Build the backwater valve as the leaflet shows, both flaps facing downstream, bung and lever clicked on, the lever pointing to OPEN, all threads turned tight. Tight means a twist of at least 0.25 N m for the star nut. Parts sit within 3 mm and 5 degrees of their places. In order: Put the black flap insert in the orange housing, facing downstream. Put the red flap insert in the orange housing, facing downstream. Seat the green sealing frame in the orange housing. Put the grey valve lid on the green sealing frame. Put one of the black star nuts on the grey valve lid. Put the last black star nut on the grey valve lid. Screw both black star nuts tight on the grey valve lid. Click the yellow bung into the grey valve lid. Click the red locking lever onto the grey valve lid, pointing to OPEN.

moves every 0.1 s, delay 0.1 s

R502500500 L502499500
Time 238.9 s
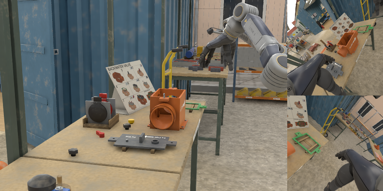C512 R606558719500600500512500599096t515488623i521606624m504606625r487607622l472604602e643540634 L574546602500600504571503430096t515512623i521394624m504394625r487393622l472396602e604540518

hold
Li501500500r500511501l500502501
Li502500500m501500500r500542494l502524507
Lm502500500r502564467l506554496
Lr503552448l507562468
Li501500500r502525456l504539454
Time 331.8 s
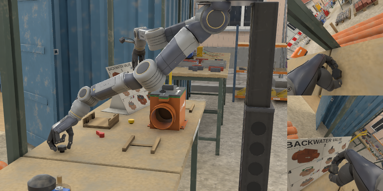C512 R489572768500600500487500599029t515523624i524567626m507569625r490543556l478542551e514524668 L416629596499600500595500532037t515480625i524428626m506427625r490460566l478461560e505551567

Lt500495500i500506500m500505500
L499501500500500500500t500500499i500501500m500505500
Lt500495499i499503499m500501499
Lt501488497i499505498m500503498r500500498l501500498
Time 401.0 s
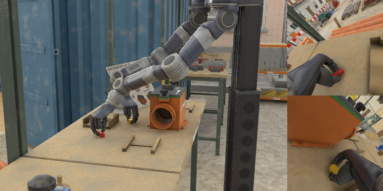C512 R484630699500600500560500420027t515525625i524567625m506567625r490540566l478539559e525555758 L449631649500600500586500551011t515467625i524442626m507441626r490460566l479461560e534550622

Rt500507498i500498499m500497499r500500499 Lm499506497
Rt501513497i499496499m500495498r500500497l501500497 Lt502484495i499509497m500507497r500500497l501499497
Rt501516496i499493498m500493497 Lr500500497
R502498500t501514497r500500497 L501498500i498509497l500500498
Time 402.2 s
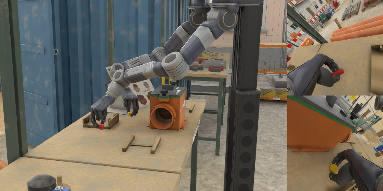C512 R484620699500600500560500420025t516526624i523567625m506566625r490540558l479540553e525554762 L449620649500600500586500551009t515465625i524442626m506441625r490459557l478459552e534548618

Rr499501499l500501499 Lr499498499
hold
hold
R503494499500501500500r500501499l500501499 L504495497500502500500
R506486498500502500500 L507488495500504500500
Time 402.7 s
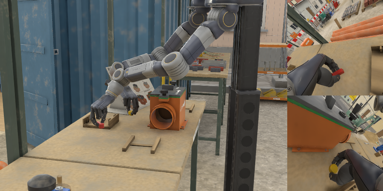C512 R484619699500600500560500420025t516526624i523567625m506566625r490541557l478541551e525554762 L449620649500600500586500551009t515465625i524442626m506441625r490457556l478459551e534548617

R511475496500503500500e504500511 L513479491500506500500
R514465495500505500500e505500514 L518471487500509500500
R517457495500506500500e506501514 L523464483500513500500e523493463
R521452494500507500500e506501512 L526459480500515500500e526489461
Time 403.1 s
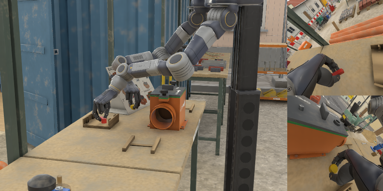C512 R488608697500600500556500417025t516526624i523567625m506566625r490542556l478542551e528555767 L453611646500600500590500543009t515465625i524442626m506441625r490457556l478459551e540548608

R523451493500508500500 L527457479500515500500e528487463
R526454491500510500500 L528458480500515500500e528484465
R531460490500512499500 L528458480500516499500
R537466489500514499500 L528458479500516499500
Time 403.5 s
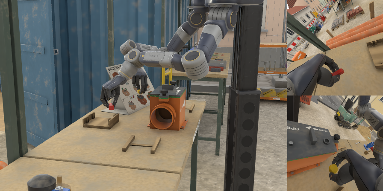C512 R498587694499600500545500411025t516526624i523567625m506566625r490542556l478542551e531556772 L465592637499600500598501521009t515465625i524442626m506441625r490457556l478459551e552542591

R542477487501516499500 L528459479500516499500
R543489486501517500500 L528459479500517499500e530473474
R538499488500515500500 L528459479501517500500e532471477
R530505491500511500500 L528460478501517500500t503485495
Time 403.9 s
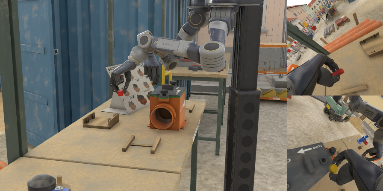C512 R515577689499600501522501403025t516526624i523567625m506566625r490542556l478542551e539562772 L477574628499600499600501496009t515465625i524442626m506441625r490457556l478459551e566533579

R519506494500507499500 L529461478500517499500
R509504498499503499500 L529461479500517499500
R504502500499501500500 L529462479500517500500
L529462478501518500500
